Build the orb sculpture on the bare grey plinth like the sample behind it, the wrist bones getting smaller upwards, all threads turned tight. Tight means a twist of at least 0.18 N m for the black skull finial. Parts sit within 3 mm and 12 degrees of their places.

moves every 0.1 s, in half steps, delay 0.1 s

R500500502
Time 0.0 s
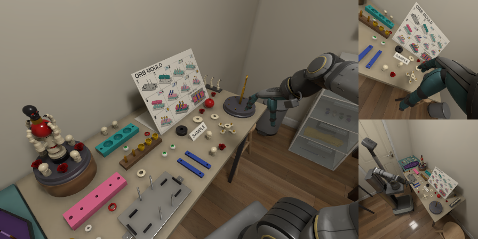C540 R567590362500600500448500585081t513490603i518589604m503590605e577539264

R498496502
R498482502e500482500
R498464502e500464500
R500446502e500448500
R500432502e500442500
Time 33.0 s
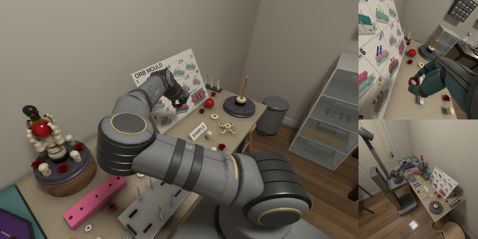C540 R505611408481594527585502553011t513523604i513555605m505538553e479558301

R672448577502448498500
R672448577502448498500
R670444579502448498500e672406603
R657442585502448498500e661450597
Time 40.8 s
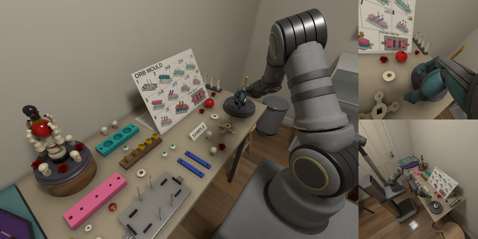C540 R566626426466594500499500600037t513505604i513573605m505536562e561529348

R431556535500490500500
R455538525
R476520514
hold
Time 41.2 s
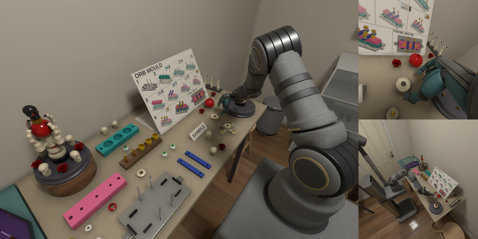C540 R553635431466594497492500600037t513505604i513573605m505536562e557537354

hold
hold
R494512501
R488526500
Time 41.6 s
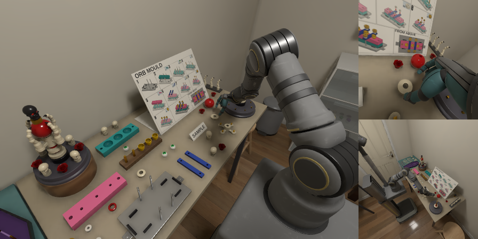C540 R552637432466594497492500600037t513505604i513573605m505536562e556538354

R482542501
R482552499
R486550500
R492542499
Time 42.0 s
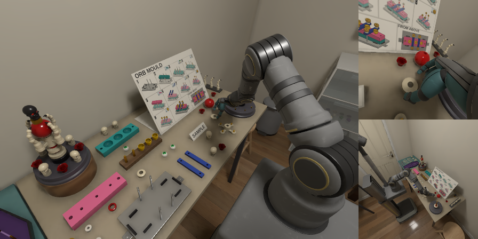C540 R549643432466594497492500600037t513505604i513573605m505536562e555542356

R498528500
hold
hold
hold
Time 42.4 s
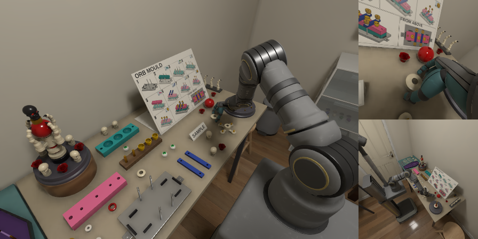C540 R549647432466594497492500600037t513505604i513573605m505536562e554545358

hold
Rt500505500i500495500
Rt500511500i500489500
Rt500511500i500488500
Rt500511500i500490500
Rt500503500i500497500
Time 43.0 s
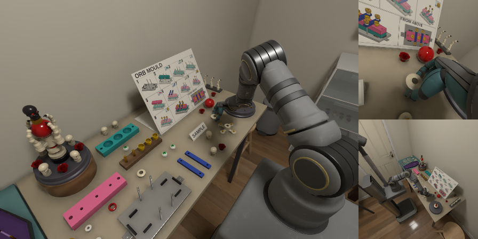C540 R549647432466594497492500600025t513513604i513565605m505536562e554546358

Rt501508499i501491498m500500498
Rt501514497i502485496m500500497
Rt501515497
R500488500t501518496i502484496m500500497
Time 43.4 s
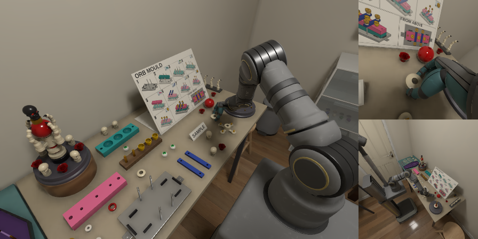C540 R549647432466594497492500600023t513514605i513562605m505537561e554546358

R500468500m500500497
R503436504
R509402507t502517497m500500497
R516374512
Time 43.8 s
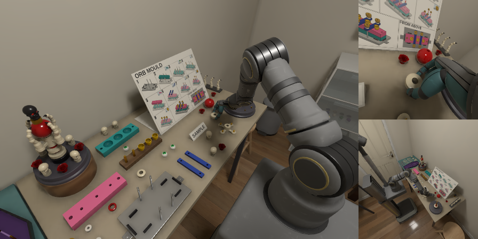C540 R549644432466594497492500600022t512515604i513562605m505537557e555543357

R524352512500502500500
R531342517500504500500m500500498e514432445
R540336520500506500500e510442448
R551342529500506500500
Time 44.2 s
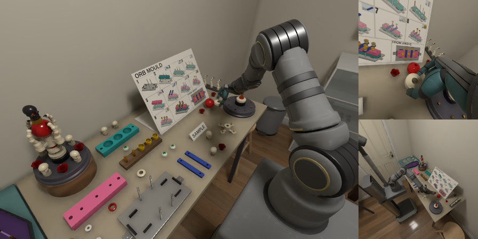C540 R552623434466594498493500600022t512515604i513562605m505537555e557532349

R566350536500510500500m500501499
R587374549500512500500
R611406562498518500500
R622444568498518500500
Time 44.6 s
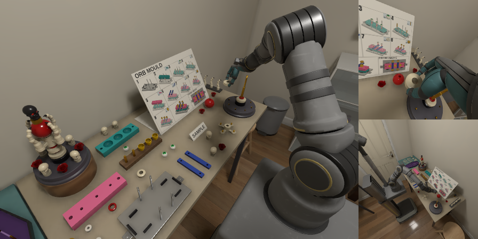C540 R561599439466594499497499600022t513515604i513562605m505537553e560526344

R620478569500518500500
R604500559500514500500
R580512546502510500500
R554512532
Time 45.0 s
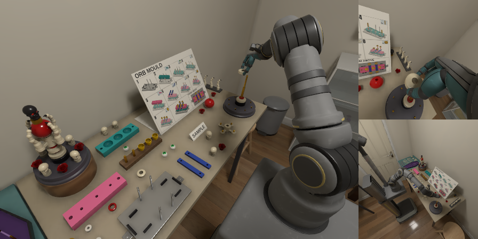C540 R579592450466594502506500600022t513515604i513562605m505538553e566532353

R527508518502504500500
hold
R502500502
hold
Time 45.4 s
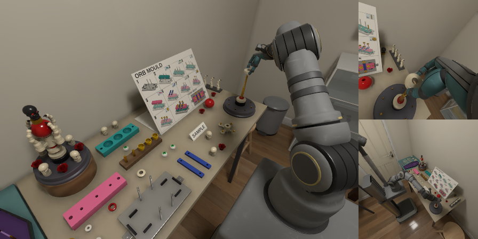C540 R586594454466594503509500600022t513515604i513562605m505538553e570536356

hold
R500502500498500500500
R500508502496500501500
R500522502
R500536502496500501500
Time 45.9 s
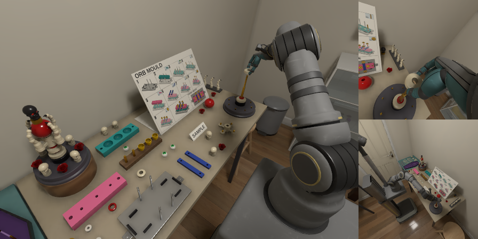C540 R586594454466594503509500600022t513515604i513562605m505538553e570537357

R500558500e496522513
R500576500
R498596500
R498610500
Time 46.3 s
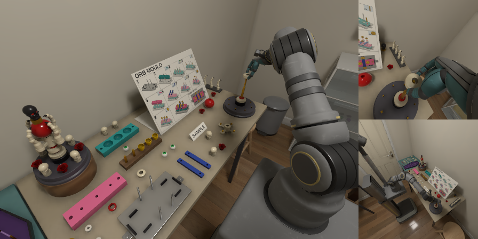C540 R587602454466594501509502600022t513515604i513562605m505538553e570540359

R500614498
R500612498
R500594498
R500572500
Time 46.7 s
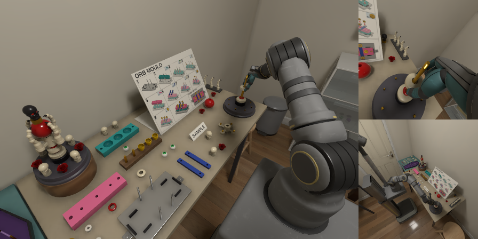C540 R586619454466594501509502600022t513515604i513562605m505538553e571546362

R500544500
hold
hold
hold
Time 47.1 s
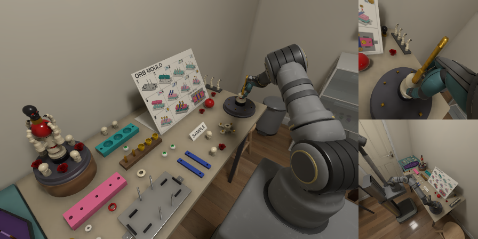C540 R587628454466594501509502600022t513515604i513562605m505538553e572550364

hold
Rt502513498i501488498
Rt500504500i500496500
Rt500499500i500501500
Ri500501500
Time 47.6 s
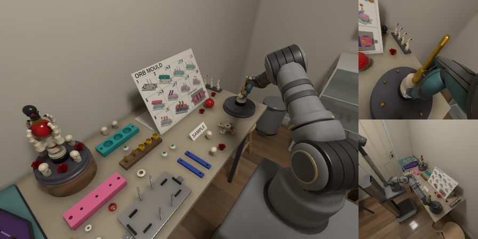C540 R587629454466594501509502600023t513515605i513563605m505538553e572550364

Rt500498500i500501500
Rt500498500i500502500
Rt500494500i500506500m500500501
Rt500494500i500507500m500499505
Ri500505500m500499506
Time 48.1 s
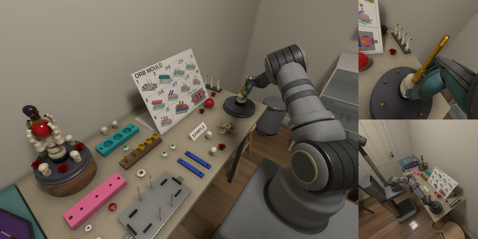C540 R587629454466594501509502600028t513511605i513566605m505538553e572550364

Rt500498500m500499506
R502496500m500500505
R516482498
R531462493498500500500
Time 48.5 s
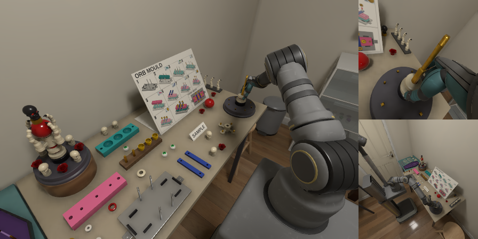C540 R587629454466594501509502600034t513507605i513571605m505536560e572550364

R545428477490502502500e504472487
R550398458478504501500
R547372434468506503500
R536358416462508504500
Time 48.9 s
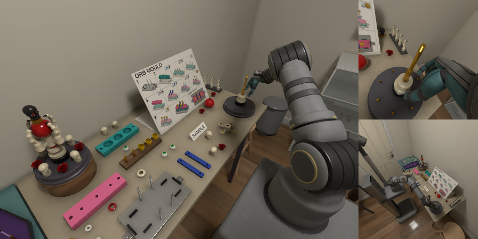C540 R592620451465594498510506599035t513507605i513571605m505537562e573546363

R514360395462510504500
R489368378464512503500
R455392365470514505500e447402403
R426414358476514504500e441400380
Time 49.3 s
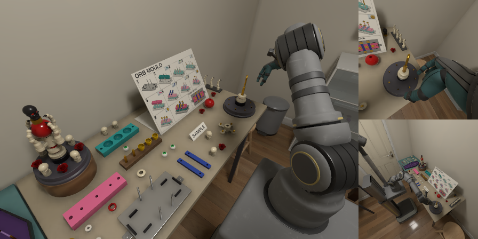C540 R596598436463591482514525596035t513507605i513571605m505537562e571534355

R401444357484514502500
R385468360490514502500
R387488372494512501500e530418329
R394500387494510503500e597436339
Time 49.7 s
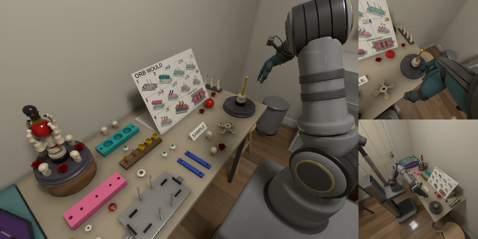C540 R583587415460589477522534591035t513507605i513571605m505537562e562518334

R399508396494508503500e655462361
R391506395496508503500e670490379
R379500387500510500500
R372496378504512499500
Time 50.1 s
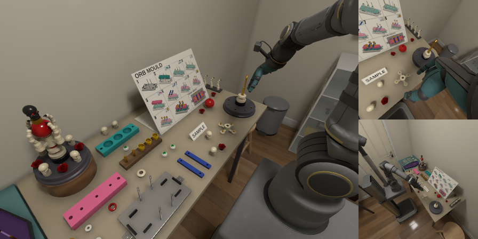C540 R567587397458587477527537589035t513507605i513571605m505537562e581510310

R369492372504514497500
R369496368502514498500
R369498368500514498500
R369500368500514500500
